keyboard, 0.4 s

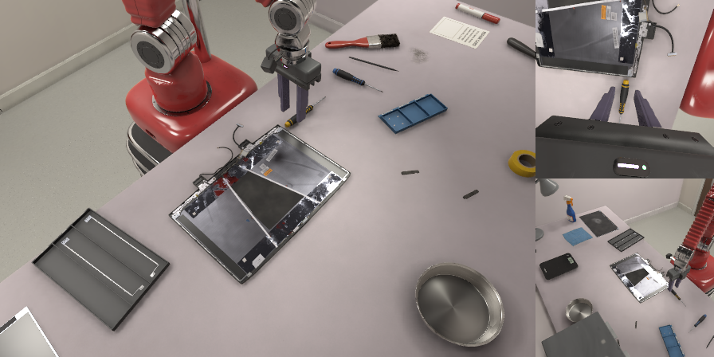R 22 675 684, 0 100 0, -70 0 72, 44. Camera 720, -5 82 58, 100 6 0

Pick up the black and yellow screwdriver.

> d1 f28 x17
